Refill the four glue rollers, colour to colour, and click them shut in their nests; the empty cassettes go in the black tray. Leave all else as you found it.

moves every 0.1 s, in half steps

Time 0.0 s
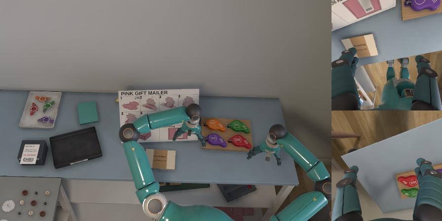C553 R634881465500600501404499528126t500425646i512574647m488574647e676835403 L542872484500600500596500472126t500575645i512426647m488426647e473828463

hold
R500496500 L500496500
R500484500e503500504 L500484500e501508512
R500468500e504494506 L501468498e503506517
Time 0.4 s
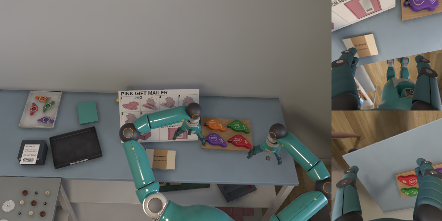C553 R634878465500600501404499528126t500425646i512574647m488574647e677835404 L543869484500600500596500472126t500575645i512426647m488426647e473829464

R500456500e502482505 L500458500e504492513
R499448497501500498500e498474504 L498448499502500501500e507484508
R498446499e496472503 L499446497e510480507
R500454500e496470503 L500454500e507478504
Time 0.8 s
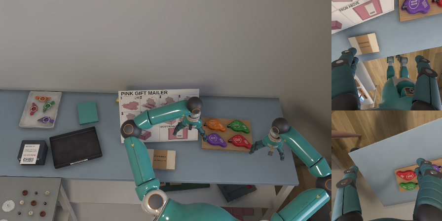C553 R634866464500600502404500528126t500425646i512574647m488574647e676829405 L542858484500600501596500472126t500575645i512426647m488426647e474826467

R502458501e498468499 L500458500e505474503
R500456500502500501500e496466498 L500456500e504470500
R498460499e497466496 L500460500e504468497
R498464499e496466498 L501464498501500498500e504470497
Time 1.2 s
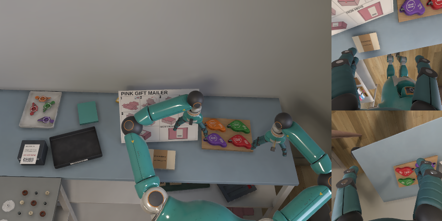C553 R634857464500600502404499528126t500425646i512574647m488574647e675822405 L542849484500600501596500472126t500575645i512426647m488426647e476819467

R500460500e494464499 L501458498e504470497
R500460500e495464497 L500460500e506468496
R500464500e493464496 L500464500e506470496
R502470501498500499500e492470498 L501470503499500502500e508474497
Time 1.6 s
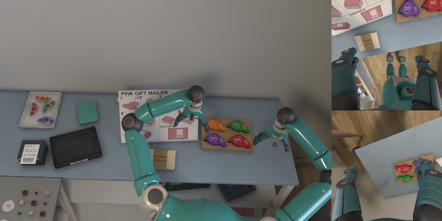C553 R634848464500600502404499529126t500425646i512574647m488574647e674814404 L542840484500600501596500472126t500575645i512426647m488426647e476812466

R502486501e495476497 L500484504e504482497
R501500503497500501500e497494501 L503500504497500501500e504498500
R501506503e501504503 Le504508504
Re499506502 Le504508502
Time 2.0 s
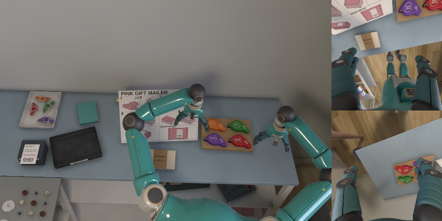C553 R634849465500600500404500528126t500425646i512574647m488574647e673812404 L543840485500600499596500472126t500575645i512426647m488426647e478812466

hold
hold
B501500501
B508503506
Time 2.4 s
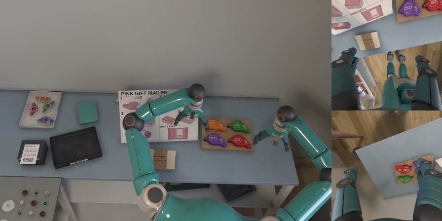C553 R634848465500600501404499528126t500425646i512574647m488574647e673812405 L542839485500600500596500472126t500575645i512426647m488426647e478812466

B522509515
B536515524
B545519531
B549520534
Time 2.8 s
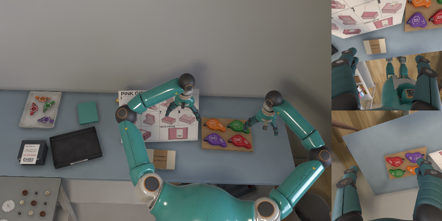C553 R623848489500600501402499521126t500425646i512574647m488574647e668812427 L530840502500600500598500480126t500575645i512426647m488426647e469811476

B547519533
B540516528
B528512519
B513506509
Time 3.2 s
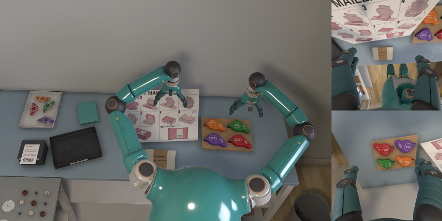C553 R611848511500600500401500513126t500425646i512574647m488574647e660812456 L518840517500600499599500487126t500575645i512426647m488426647e457811488

hold
hold
hold
hold
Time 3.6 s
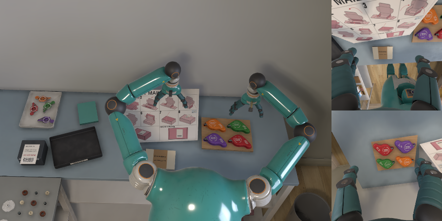C553 R611848510500600501401499513126t500425646i512574647m488574647e659812457 L518839515500600500599500487126t500575645i512426647m488426647e457811488

hold
hold
hold
hold
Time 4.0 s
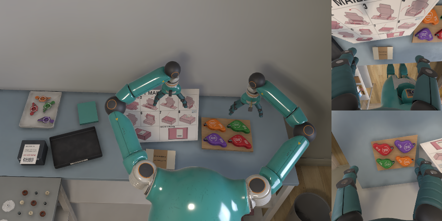C553 R611848511500600501401499513126t500425646i512574647m488574647e659812457 L518839516500600500599500487126t500575645i512426647m488426647e457811488

hold
R496504503500490500500t500502500i500498500m500498500e497494501 L502504501500498500500
R495510506500476500500t500511500i500489500m500489500e496490500 L505508498500496500500e499492497
R489518512500456500500t500512500i500488500m500488500e492498507 L509514496499494502500e499482493
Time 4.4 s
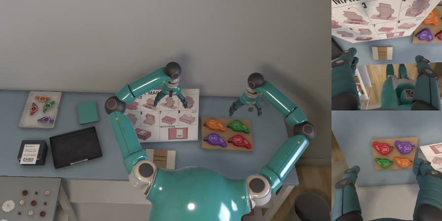C553 R610849512500600501400500500118t500432646i512567647m488567647e659811457 L518840516499600500599501490126t500575645i512426647m488426647e457811488

R483528516499436502500t500510499i500489499m500489499 L514518494499490502500e501480494
R478540521499422502500t500508499i500490499m500490499 L521532495499486502500e505488498
R477540524500412500500t500506500i500489500m500489500 L526538493499482502500e509486500
R477538524500408500500t500506500i500488500m500488500 L530542490499478502500e513488502
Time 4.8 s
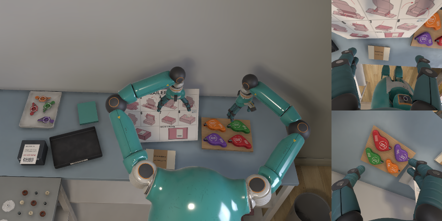C553 R605858516499600500418499443095t500442646i512554647m488554647e655815462 L523848514498600499600502501126t500575645i512426647m488426647e458807487

R478540522500408500500t500506500i500494500m500494500 L532550489499476502500e518500509
R475540523499408502500t500507500i500495500m500495500e487516512 L535554488497474501500e522514513
R475540523499408502500i500499500m500499500e479524519 L537552489496474503500
R477538524500408500500t500502501i500493500m500493500e476528521 L537552489498474504500
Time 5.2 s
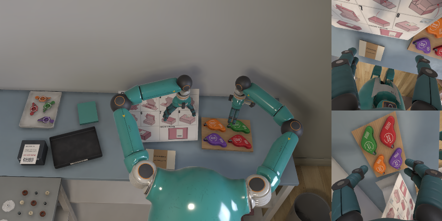C553 R600866521499600499475499403082t500449646i512548647m488548647e651820467 L531859512496600496598505521126t500575645i512426647m488426647e463809490

R477542524500408500500t500500499i500499500m500499500 L537556489498474504500
R475544523500408500500t500502500i500498500m500498500 L535556488497474501500
R475542523500408500500t500511500i500494500m500494500 L535554488497472501500
R477540524500408500500t500503500i500502500m500502500 L535554488497472501500
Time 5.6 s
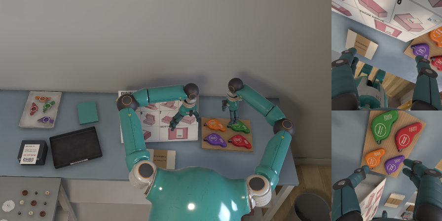C553 R595875526501600499535498406076t500451646i512545647m488545647e644826471 L538870509495600494592507538126t500575645i512426647m488426647e469814493

R478540522499408502500 L537554489497474501500
R478540522499408502500i500504500m500504500 L537554489496474503500
R475540523500408500500 L537554489496474503500
R475540523502408501500 L535554488497474501500e532538512
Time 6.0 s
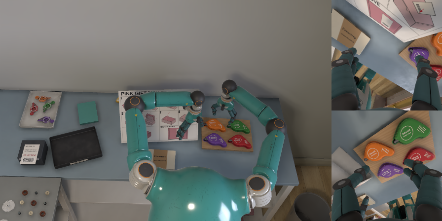C553 R589885532501600499591498458078t500452645i512546647m488546647e638831475 L547884506495599490581510558126t500575645i512426647m488426647e477819496

R475542523502408501500 L532552489497476501500e529538510
R477542524500408500500 L531546491498478499500e523532507
R478540522500408500500 L527540491498480499500e524522505
R478536521500416500500 L521530493497484501500e519518503
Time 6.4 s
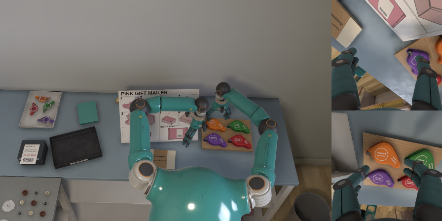C553 R584894537502600500597498526078t500452645i512546647m488546647e631836478 L554894504497599487571511570126t500575645i512426647m488426647e482826498

R480532517500428500500 L516524495497488501500e514514503
R487522512500448500500 L511518496500492500500
R494514508502468501500 L505510498500496500500
R497504505502484501500
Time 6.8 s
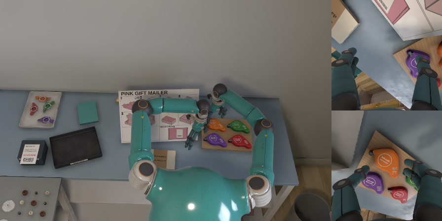C553 R582898540501600501582498557078t500452645i512546647m488546647e626838479 L556897504497599486567512573126t500575645i512426647m488426647e485829498

hold
hold
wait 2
R500512500
R498526499
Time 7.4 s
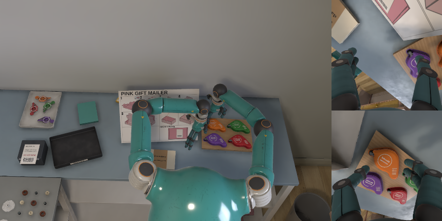C553 R582899540501600501582498558078t500452645i512546647m488546647e626839479 L556897503497599486567512573126t500575645i512426647m488426647e485829498

R497542501
R496550503500502500500
R499544502
R500528500
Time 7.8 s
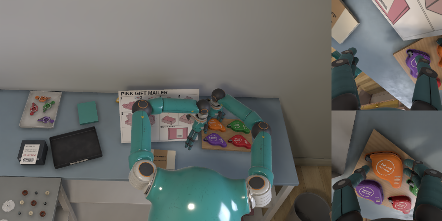C553 R581909540501600501582498557078t500452645i512546647m488546647e625844479 L556897503497599486567512573126t500575645i512426647m488426647e485829498

R500512500
hold
L500502500
hold
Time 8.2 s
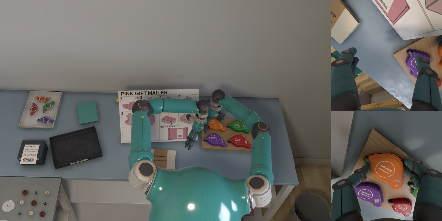C553 R581910540501600501582499557077t500452645i512546647m488546647e625844479 L556897503497599486567512573126t500575645i512426647m488426647e485829498

Rt500505500i500496500m500496500
Rt500506500i500495500m500495500
hold
Ri500495500m500501500
Rt500505500i500495500m500501500
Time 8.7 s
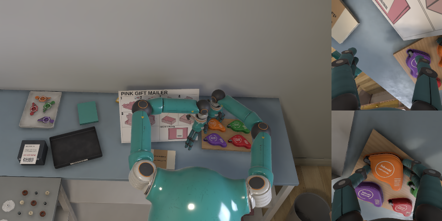C553 R581910540501600501582499557072t500455645i512542646m488546647e625844479 L556897503497599486567512573126t500575645i512426647m488426647e485829498

Rt500505500i500495500
Rt500505500i500495500
Rt500505500i500499500
Rt500505500
Rt500501500
Rt500509500i500493500m500493500
Rt500519498i500485498m500485499
Rt500526495i500479497m500480498
Rt500525495
R501504498t500527494i500479496m500480497
R501502494501498498500
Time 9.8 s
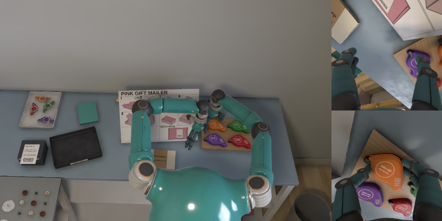C553 R581910540501600501582499557065t500459645i512539646m488544647e625844479 L556897503497599486567512573126t500575645i512426647m488426647e485829498

R500504491501494498500
R499504488500492500500
R500504487498492499500
R501504485498494499500
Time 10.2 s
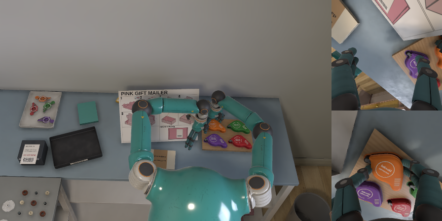C553 R581910538501600501579499561065t500460645i512539646m488544647e626844479 L556897503497599486567512573126t500575645i512426647m488426647e485829498

R501504485498492499500
R501504485498492499500
R499502484501492498500
R499502484501492498500
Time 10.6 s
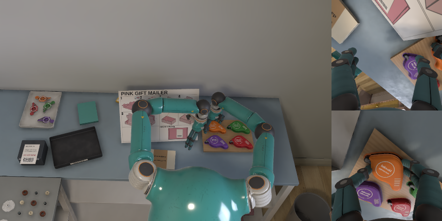C553 R581910536501600502576498565065t500460645i512539646m488544647e629844478 L556897503497599486567512573126t500575645i512426647m488426647e485829498

R501504485498492499500
R501504485498492499500
R501504485498490499500
R501504485498490499500
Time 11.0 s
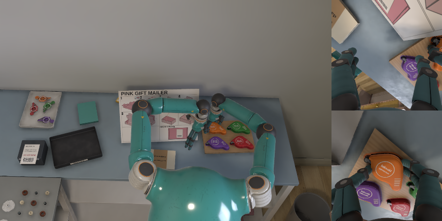C553 R581910533501600501572498569065t500460645i512539646m488544647e630844478 L556897503497599486567512573126t500575645i512426647m488426647e485829498

R501504485498492499500
R501504485500492500500
R502504483500492500500
R502504483498492499500
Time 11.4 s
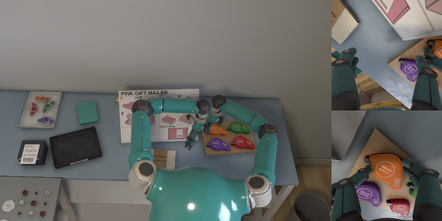C553 R581910531500600502569498572065t500460645i512539646m488544647e633844477 L556897503497599486567512573126t500575646i512426647m488426647e485829498

R502504483498492499500
R500504482498490499500
R500504482498490499500 Lt500503499
R500504482499492497500
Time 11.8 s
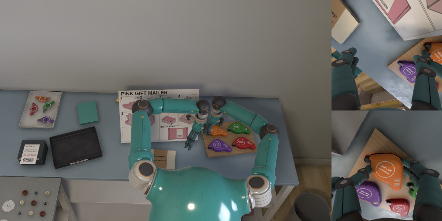C553 R581910529501600501565499576065t500460645i512540646m488544647e634844476 L555897503497599486567513573126t500571647i512426647m488426647e485829498

R500504482501492498500 Lt500506498
R500504482500490500500 Lt500507497
R499504484498490499500 Lt500508496
R497504487 Lt500507496
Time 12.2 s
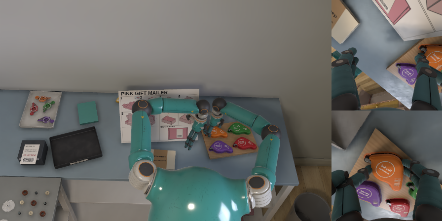C553 R581910526500600501561499579065t500460645i512540646m488544647e636844476 L555897503497599486567513573126t500575645i512426647m488426647e485829498

Lt500506497
hold
Lt500503499
L502500501
R499502497 L501502507501504498500t500501500
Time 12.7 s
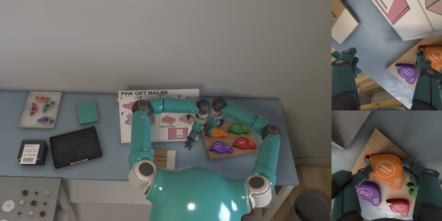C553 R581910526501600501561499579065t500460645i512540646m488544647e636844476 L556897504497599486567512573126t500578644i512426647m488426647e485829498

R501502498 L499508515501510498500
R500502500 L500518522500514500500t500500501
L502528523499514502500t500499501
L505526516500508500500t500497501
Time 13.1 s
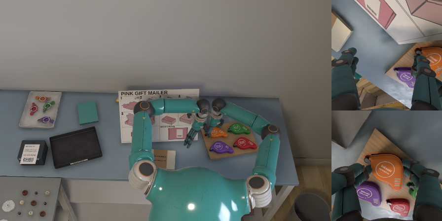C553 R581910526501600501561499579065t500460645i512540646m488544646e636844476 L556901508496599486573512567126t500578645i512426647m488426647e487831498

L506518510
L504510504t500498500
hold
hold
hold
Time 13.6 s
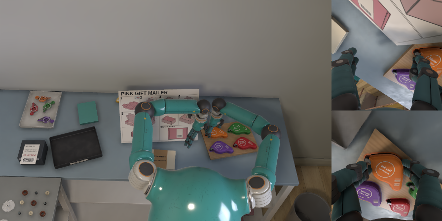C553 R581910526501600501561499579065t500460645i512540646m488544646e636844476 L557903509496599487574512567126t500575645i512426647m488426647e488833498

L500504500
L500508500
L500510500
L502508501
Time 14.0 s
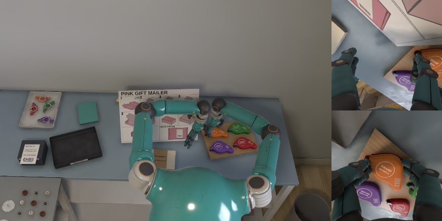C553 R581910526501600501561499579065t500460645i512540646m488544646e636844476 L557905509496599487574512567126t500575645i512426647m488426647e488834498

L502508501
L500508500
L500506500
L500506500
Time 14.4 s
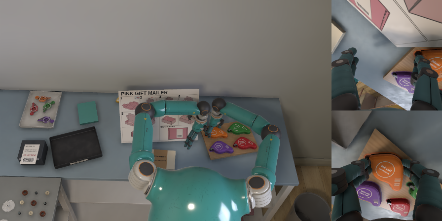C553 R581910526501600501561499579065t500460645i512540646m488544646e636844476 L557906509496599487574512567126t500575645i512426647m488426647e488834498

L496512498
L494516495
L492522494
L490528493t500498501
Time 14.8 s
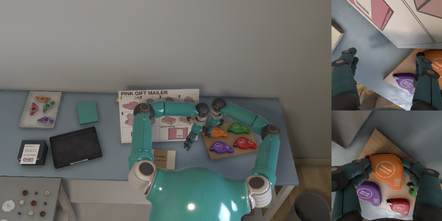C553 R581910526501600501561498579065t500460645i512540646m488544646e636844476 L556908508498599489574509567126t500579644i512426647m488426647e487835498

L490532493t500496502
R502500501501500498500 L490536493t500494503
R503498504 L492536494t500492504
R504496504502500496500 L492536494t500490505
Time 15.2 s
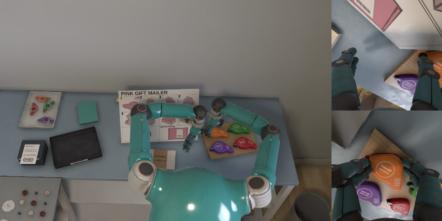C553 R581910526502600502561497579065t500460645i512539646m488544646e635844476 L555909507502600492574504567126t500583642i512426647m488426647e483836498

R504494506 L493536496t500487506
R504492506502500496500 L493534496t500485507
R504490506 Lt500483507
R503488504501498498500 Lt500481508
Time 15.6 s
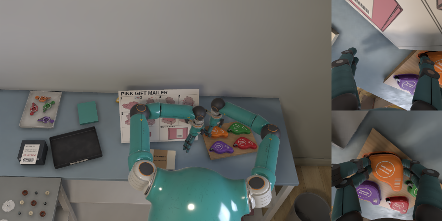C553 R581909526504600503561495579065t500460645i512539646m488544646e635843476 L555910507503600493574502567126t500584641i512426647m488426647e482836498

R501488503499500497500 Lt500478509
R499494502499500497500 Lt500477509
R499500502501500498500 Lt500475509
R501500503501500498500 Lt500473510
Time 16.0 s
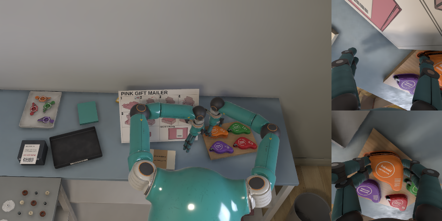C553 R581907526506600504561493579065t500460645i512539646m488544646e635842476 L556910508503600493574502567126t500583642i512426647m488426647e482836498

Lt500472510
Lt500471510
R499500502 L488534492t500470509
Lt500469509
L488532492t500468509
R501496503498502504500 L491520496t500468509
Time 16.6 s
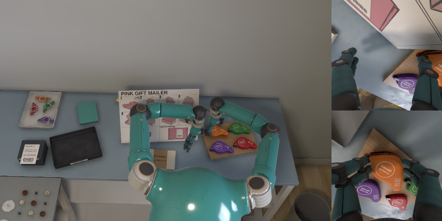C553 R581907526507600503561493579065t500460645i512539646m488544646e634842476 L556909508504600494574501567126t500579644i512426647m488426647e482836498

R501492503496504507500 L498506499
R503490504498504508500 L501492503t500470507
R501488503499504506500 L503484504
L500488500t500482503
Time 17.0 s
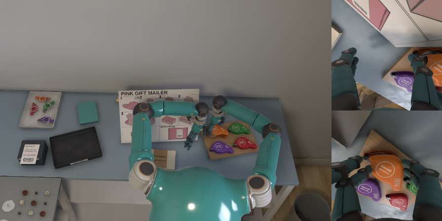C553 R581905527501600502563498577065t500460645i512539646m488544646e636842476 L557906509499599489574508567110t500553651i512426647m488426647e486835498

Lt500511498
L500498500t500523495
Lt500523494
Lt500514495
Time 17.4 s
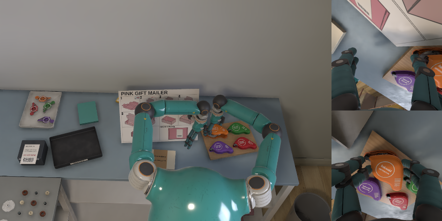C553 R581904527501600502564498577065t500460645i512539646m488544646e636841476 L557905509496599487574511567122t500565649i512426647m488426647e488834498

hold
Lt500503499
R501504498 L500504500
hold
